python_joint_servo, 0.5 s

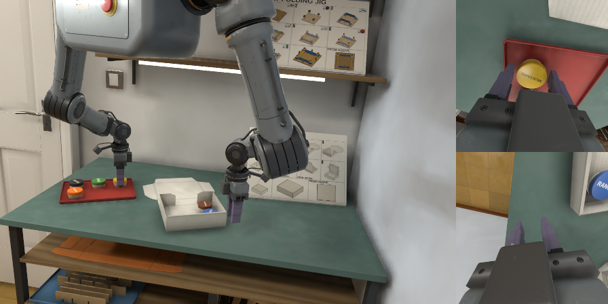R joints 6 23 -42 93 -69 -67 -35, 293 -126 95, 0 0 -100, 58 82 0, 34. L joints -8 12 28 73 -39 -67 -26, 307 461 32, 0 0 -100, -57 -82 0, 64. Torso joints 675. Base. Camera -521 -678 603, 77 56 -30, 61 -79 8
right.servo_j([0.107, 0.402, -0.728, 1.615, -1.211, -1.176, -0.604])
right.gripper.move(0.034)
left.servo_j([-0.145, 0.208, 0.490, 1.275, -0.680, -1.162, -0.446])
left.gripper.move(0.064)
torso.move(0.675)
base.move(0.000, 0.000, 0.000)

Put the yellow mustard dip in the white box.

left.servo_j([-0.143, 0.208, 0.492, 1.272, -0.678, -1.163, -0.443])
left.gripper.move(0.057)
